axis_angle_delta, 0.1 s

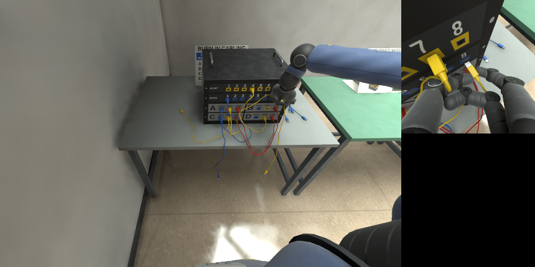R 790 -636 998, 43 -37 -82, -74 -67 -8, 0, tips 0 0 168, 15 25 176, -15 -24 120. Base. Head -14 46. Camera 134 -28 1574, 67 -16 -73, -24 -97 0

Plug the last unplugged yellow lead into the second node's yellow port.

position: 0.1 -0.1 0.1; rotation: 0.38 0.74 -0.55 0.2; thumb: 0.0 1.5 -1.1; index: 0.0 -2.4 -1.0; middle: 0.0 -0.1 -0.1
base: 0.0 0.0 0.0
head: 0.1 0.0
